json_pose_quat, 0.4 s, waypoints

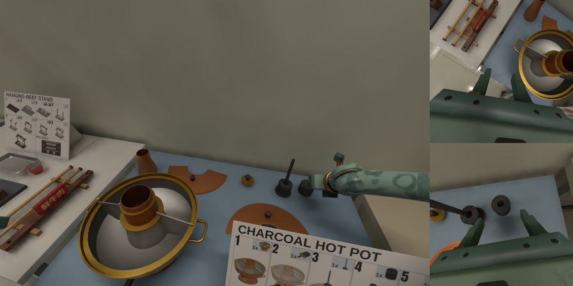R 491 -523 104, 55 -24 -80, -40 -92 1, 79. L 446 338 324, 46 -9 -88, -18 -98 0, 44. Base. Head -16 36. Camera 152 -24 643, 78 -22 -59, -28 -96 0
{"right": {"position": [0.491, -0.523, 0.104], "rotation": [0.067, 0.929, -0.192, 0.310], "gripper": 0.079}, "left": {"position": [0.446, 0.338, 0.324], "rotation": [0.023, 0.966, -0.086, 0.241], "gripper": 0.044}, "base": [0.000, 0.000, 0.000], "head": [-0.280, 0.630]}

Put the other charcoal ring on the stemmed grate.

{"right": {"position": [0.546, -0.547, 0.028], "rotation": [0.079, 0.905, -0.191, 0.371]}, "left": {"position": [0.447, 0.337, 0.323]}, "head": [-0.280, 0.633]}
